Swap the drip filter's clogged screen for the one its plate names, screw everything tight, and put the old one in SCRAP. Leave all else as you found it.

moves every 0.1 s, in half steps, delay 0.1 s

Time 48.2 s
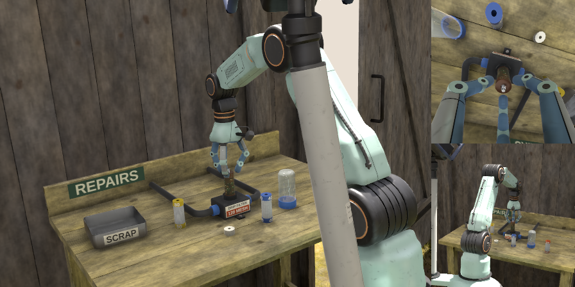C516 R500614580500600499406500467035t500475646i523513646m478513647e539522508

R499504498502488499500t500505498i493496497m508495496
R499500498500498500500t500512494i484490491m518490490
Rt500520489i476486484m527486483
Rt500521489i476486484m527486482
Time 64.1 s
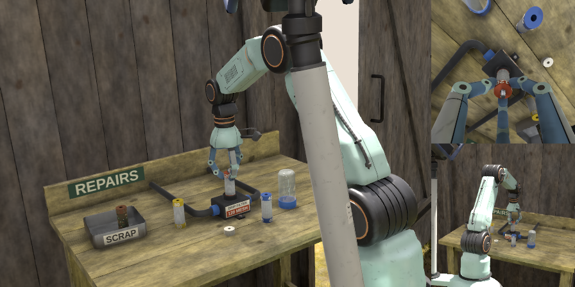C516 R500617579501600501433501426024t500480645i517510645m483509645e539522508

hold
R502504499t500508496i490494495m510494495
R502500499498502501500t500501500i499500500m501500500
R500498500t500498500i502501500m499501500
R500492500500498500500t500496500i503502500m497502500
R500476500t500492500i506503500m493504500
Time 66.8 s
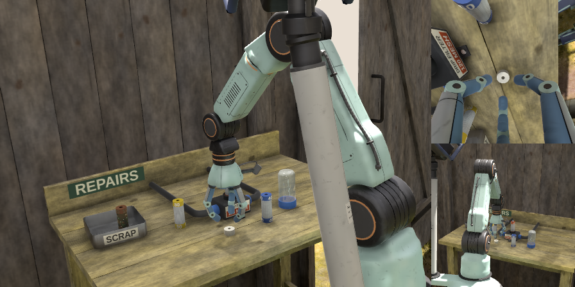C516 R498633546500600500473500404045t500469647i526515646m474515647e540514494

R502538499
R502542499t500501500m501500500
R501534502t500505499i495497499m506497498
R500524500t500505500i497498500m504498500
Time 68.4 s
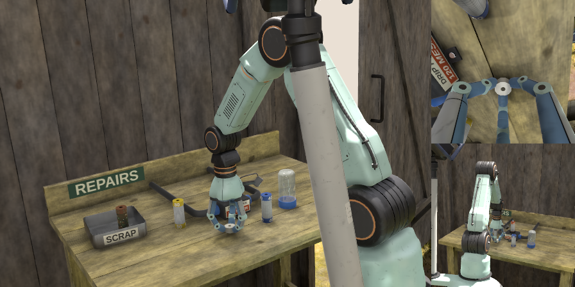C516 R498640546500600500473500404023t500480645i517510644m483509645e537517498

R501410508500498500500
R501402523500494500500
R502404537500488500500
R502406548500480500500
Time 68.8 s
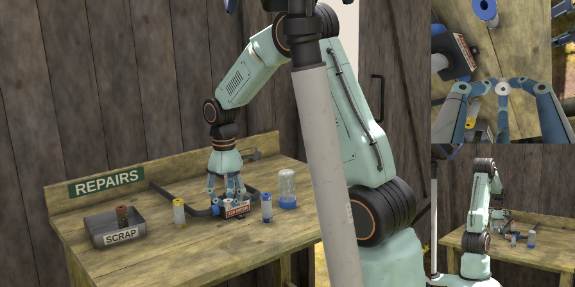C516 R498621549500600500476500403023t500480645i517510644m483509645e543512492

R501414552500476500500
R502432554499476498500
R504452556499474498500
R504478566500474500500
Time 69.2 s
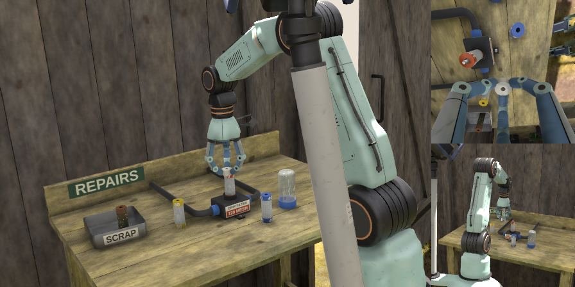C516 R499604560500600500494500400023t500480645i517510644m483509645e545512492

R505496576500476500500
R504508575500476500500
R503518564500474500500
R503524539500474500500
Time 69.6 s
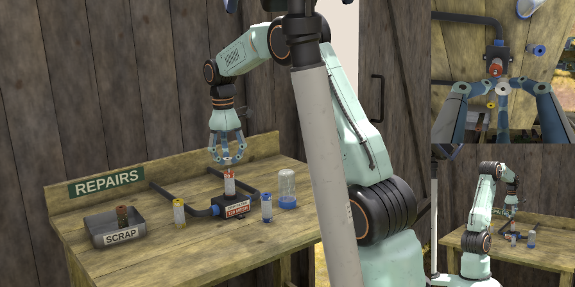C516 R500603576500600499513499401023t500480645i517510644m483509645e542517502

R501524516503476501500
R501516504503486501500
hold
hold
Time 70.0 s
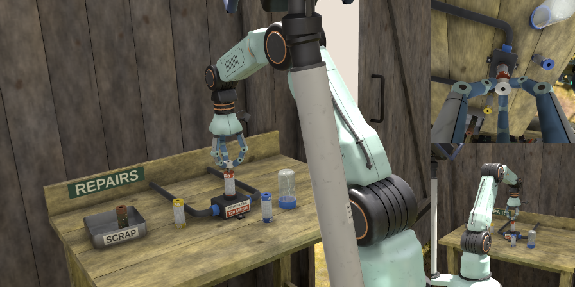C516 R501607580500600500527500404023t500480645i517510644m483509645e540520506

hold
R498502501
R498504501
R498508501
R500510500
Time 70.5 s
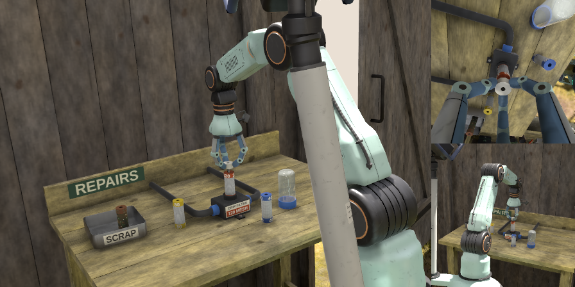C516 R500608580500600500526500404023t500480645i517510644m483509645e540520507

R500508500
R500508500
R500510500
R500510500
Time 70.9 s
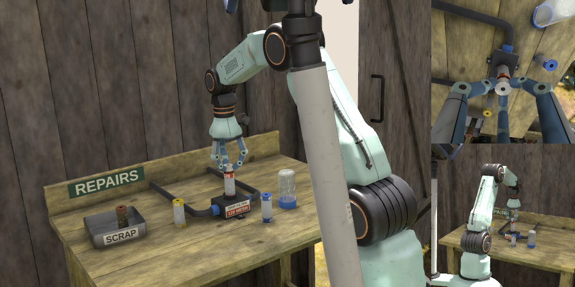C516 R500610580500600500526500404023t500480645i517510644m483509645e540521507

R500508500
R500500500
hold
hold
hold
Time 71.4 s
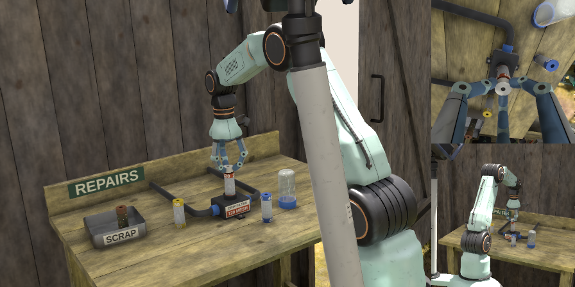C516 R500610579500600500526500404023t500480645i517510644m484510645e540521507

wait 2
R503500501500546500500
R503500501500592500500
R503502501499610498500
R502502499499610498500
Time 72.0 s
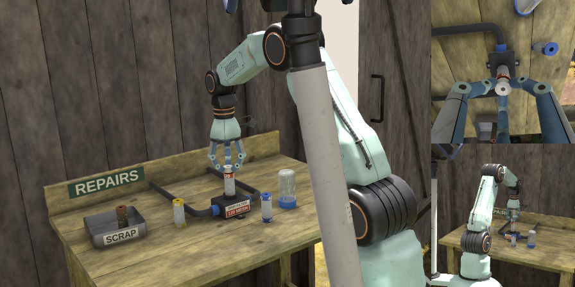C516 R500610580500600500483500401023t500480645i517510644m483510645e540521507

R502500499502612499500
R502500499502610499500
R502502499499610498500
R502502499499612498500
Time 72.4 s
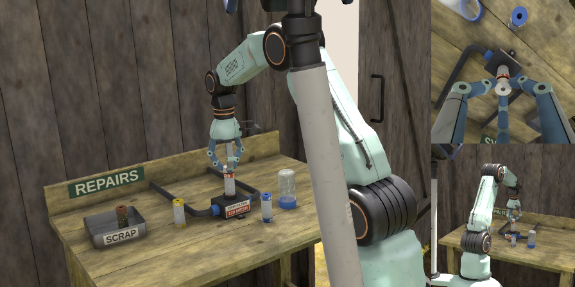C516 R500611580500600500415500447023t500480645i517510644m483510645e540520507

R502502499500610500500
R502502499500610500500
R502502499500610500500
R502502499499612498500
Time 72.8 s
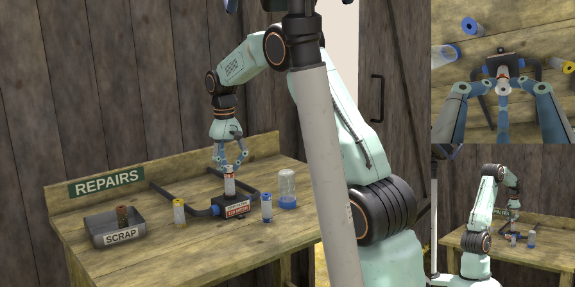C516 R500611580500600500404500526023t500480645i517510644m484510645e540521507

R502502499499612498500
R500502500500612500500
R500502500502612499500
R502502499500610500500
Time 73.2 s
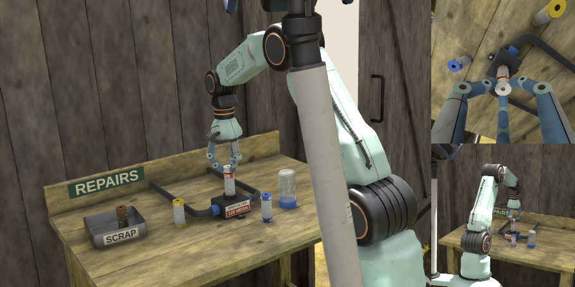C516 R500611580500600500455500589023t500480645i517510644m484510645e540521507

R500502500500612500500
R500502500499612498500
R500502500499610498500
R500502500502610499500
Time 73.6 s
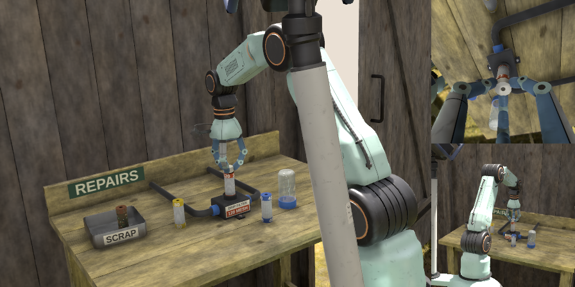C516 R500611580500600499536500593023t500480645i517510644m484510645e540521507

R500502500502610499500
R500502500500610500500
R500502500500610500500
R500502500501612497500
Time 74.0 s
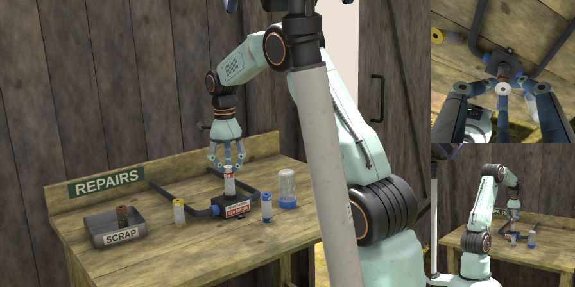C516 R500611579500600500593501537023t500480645i517509644m484510645e540521507

R500502500501612497500
R501502502500610500500t500508497i489494495m512493494
R501502502500612500500t500503499i496498498m504498498
R501502502502602499500t500499500i501500500m499501500
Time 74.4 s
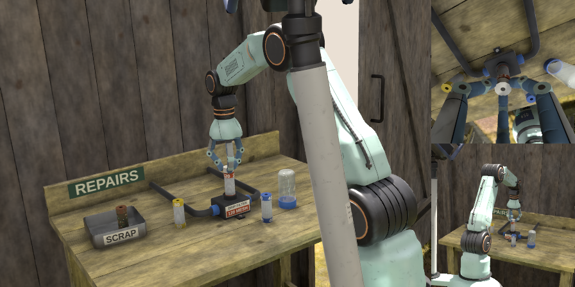C516 R500611579500600500589500455024t500480645i517510644m483510645e540521507

R500502500502562499500t500497500i503502500m498502500
R500502500500510500500t500495500i504502500m496502500
R500502500498454501500t500492501i507504501m493504501
R500500500500412500500
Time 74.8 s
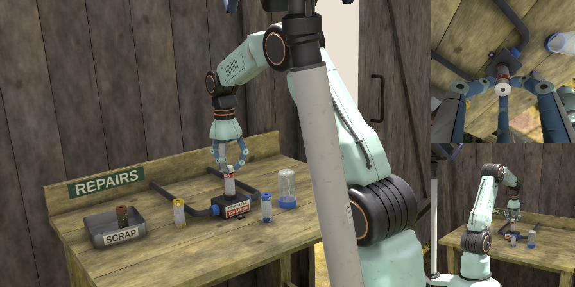C516 R500611580500600500572500430032t500475645i521511645m480512645e540521507

R500500500500392500500i504503502m495502501
R500500500500388500500
R501500502498390501500
R500500500498388501500
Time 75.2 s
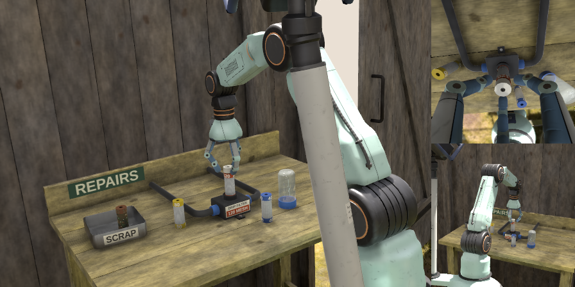C516 R500611580500600500600500503044t500470646i526515647m474514646e539521507

R500500500501390502500m500501500
R500498500501390502500
R500498500498392501500
R500500500498392501500
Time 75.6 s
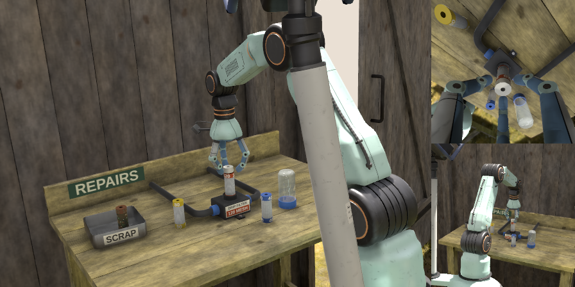C516 R500611580500600500565500576044t500470646i526515647m474515646e540521507

R500502500500390500500
R500500500500388500500
R500500500498390501500
R500500500498390501500
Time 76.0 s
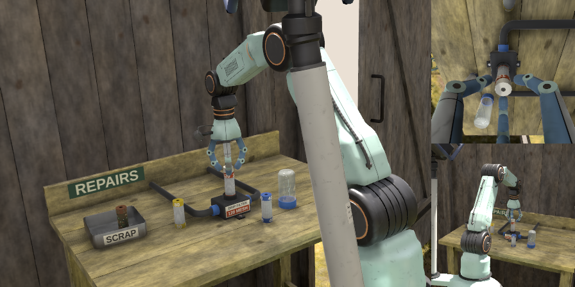C516 R500611579500600500488500599044t500470646i526515647m474515646e539521507

R500500500501392502500
R500500500501390502500
R500500500498390501500
R500500500498390501500
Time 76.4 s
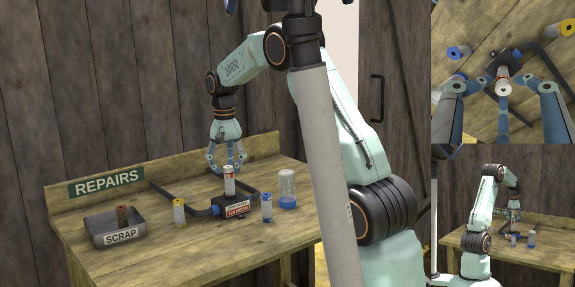C516 R500611580500600500419500558044t500470646i526515647m474515646e540521507

R500500500500392500500
R500500500500388500500
R500500500500390500500
R500500500500392500500
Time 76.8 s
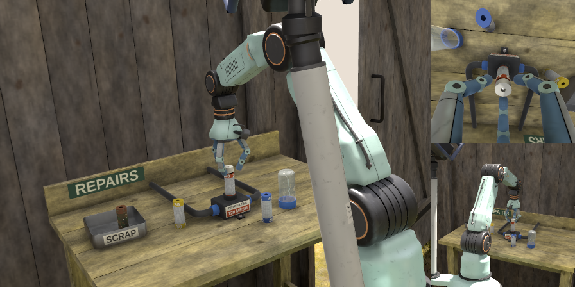C516 R500611580500600500402500480044t500470646i526515647m474515646e539521507

R500498500500390500500
R500500500498390501500
R500500500498388501500
R500500500501390502500t500505501i495497500m504497501
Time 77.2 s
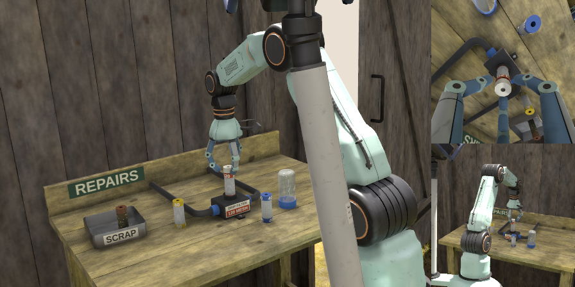C516 R500611579500600500449500414044t500470646i526515647m474515646e539521507

R500500500501390502500t500511501i489494500m509494501
R500500500500398500500t500512500i490494500m510494500
R500500500500438500500t500504498i495497498m505497498
R500500500500478500500t500508496i490494495m510495495
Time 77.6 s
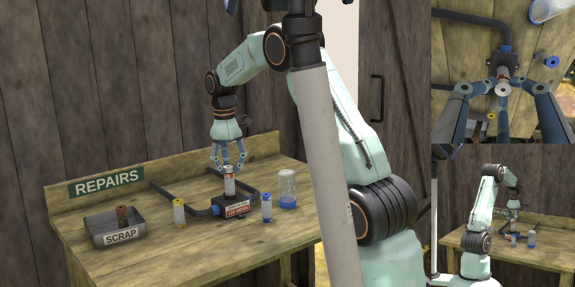C516 R500611580500600500523500403026t500479647i518510647m481511647e540521507

Rt500513494i484491491m516491491
Rt500515493i482489490m519490490
Rm518490490
hold
hold
R500496500
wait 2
R501496497500546500500
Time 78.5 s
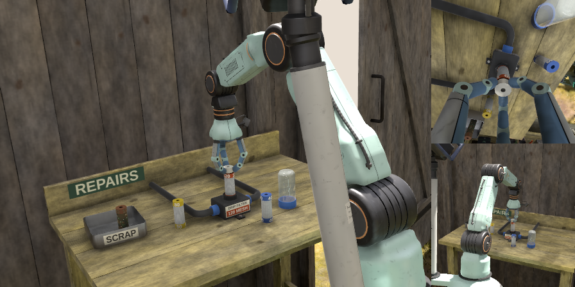C516 R500611580500600500527500404023t500481646i517510646m482510646e540521507

R501496497500594500500
R500496500500610500500
R500496500500610500500
R500496500500610500500
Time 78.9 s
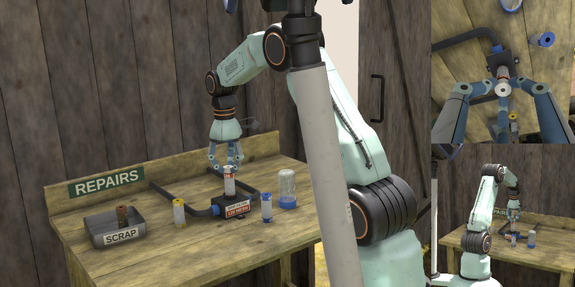C516 R500611580500600500462500407023t500480646i517509646m483510646e540521507

R500496500501610497500
R500496500501612497500
R500496500500612500500
R500496500500612500500
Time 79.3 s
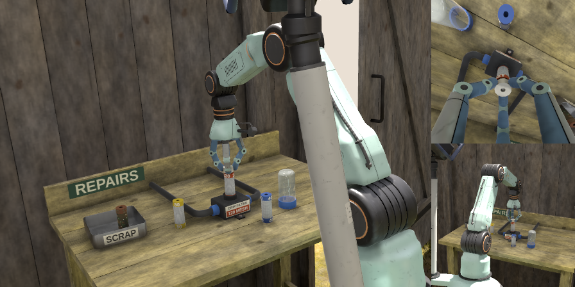C516 R500611579500600500406500465023t500480646i517509646m483510646e539521507

R500498500502612499500
R500498500502610499500
R502496499500610500500
R502496499500610500500
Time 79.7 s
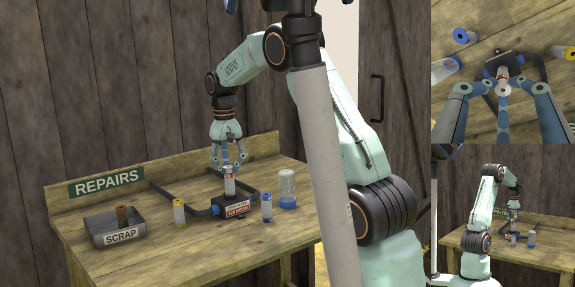C516 R500611579500600500411500546023t500480646i517509646m483510646e540521507

R502496499499612498500m516489491
R502496499499612498500
R502498499502610499500
R502496499502612499500
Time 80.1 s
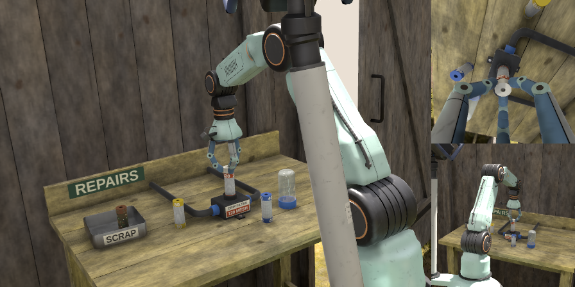C516 R500611580500600500474500597023t500480646i517509646m483510646e539521507

R502496499500612500500
R502498499500610500500
R502496499499612498500
R502496499499610498500
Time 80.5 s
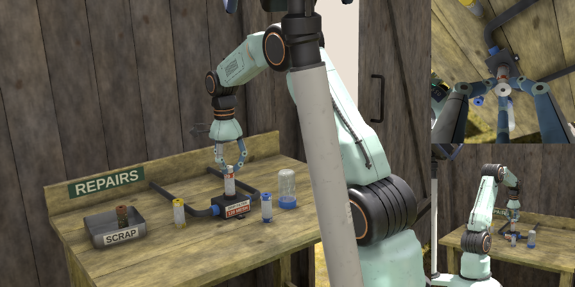C516 R500611580500600500555500584023t500480646i517509646m483510646e540521507

R502498499502610499500
R502496499502612499500
R501496497500612500500
R501498497499610498500
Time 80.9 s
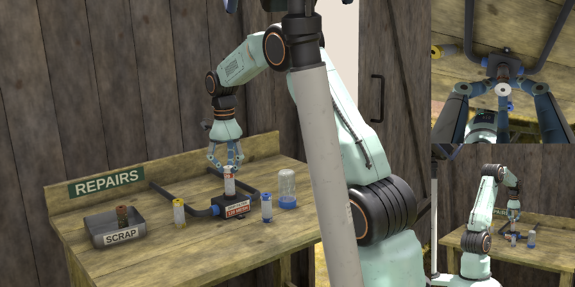C516 R500611580500600500599500516023t500480646i517509646m482510646e540521507

R501496497499612498500t500510496i486493493m513492494
R501496497502610499500t500504499i495498498m504497498
R502498499502604499500t500499500i501501500m499501500
R499498498500562500500t500497500i503502500m498502500
